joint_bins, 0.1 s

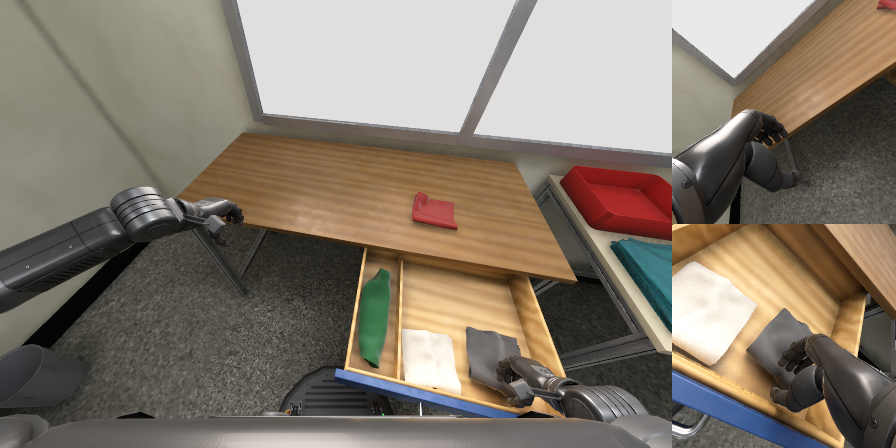R joints -59 33 27 126 35 -54 16, 124 -416 775, -27 6 -96, 94 -22 -27, 34, tips 15 22 124, 21 71 125, 4 71 126, -13 71 122, -27 74 109. L joints 50 71 -56 124 50 -61 44, 439 272 993, 8 -2 -100, -97 21 -8, 56, tips 15 -11 125, 21 -82 125, 4 -83 126, -13 -83 121, -27 -85 109. Torso joints 357. Base. Head 0 49. Camera 69 0 1446, 66 0 -75, 0 -100 0

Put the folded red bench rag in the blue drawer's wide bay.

128 129 128 128 129 128 127 91 128 128 128 128 128 128 128 128 128 128 128 128 128 128 128 128 128 128 128 128 128 128 149 128 128 128 128 128 128 128 128 128 128 128 128 128 128 128 128 128 128 128 128 128
